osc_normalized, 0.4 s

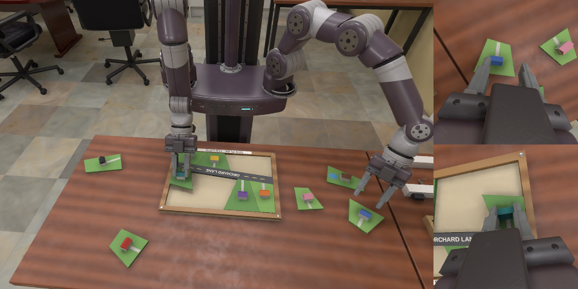R 396 -137 55, 54 0 -84, -1 -100 0, 28. L 465 421 85, 34 -26 -90, -59 -81 1, 52. Base. Camera 897 24 725, -69 -6 -73, -8 100 -1

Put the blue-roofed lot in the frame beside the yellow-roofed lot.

[0.000, 0.003, 0.000, 0.000, 0.000, 0.000, 1.00, 0.003, 0.113, -0.053, 0.000, 0.004, 0.016, -0.10, 0.000, 0.000, 0.000]
